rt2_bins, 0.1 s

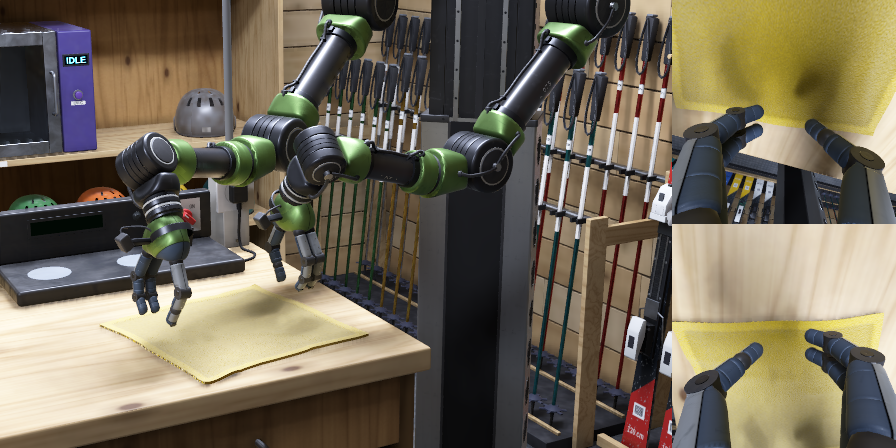R 742 -368 968, 8 -10 -99, -52 -85 4, 46, tips 0 -32 146, 12 31 146, -12 31 146. L 518 -223 966, 2 1 -100, -52 -86 -2, 45, tips 0 32 145, 12 -30 146, -12 -31 146. Camera 2268 364 1561, -93 -27 -26, -28 96 0

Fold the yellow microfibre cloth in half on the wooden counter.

0 128 128 117 129 128 129 162 128 128 128 128 128 128 128 128 128 128 128 117 128 127 128 162 128 128 128 128 128 128 128 128 128
